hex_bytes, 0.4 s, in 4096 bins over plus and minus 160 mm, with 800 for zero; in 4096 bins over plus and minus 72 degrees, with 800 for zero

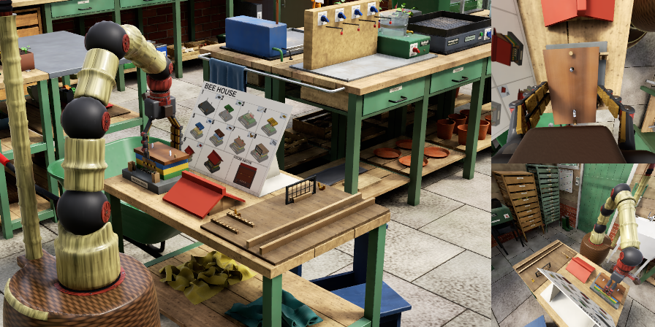R -277 853 2281, -2 100 1, -75 -1 -66, 103. Base. Camera 952, 0 37 93, 100 1 0

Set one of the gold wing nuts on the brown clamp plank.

8057FF7C680C7FC8002BB800800800
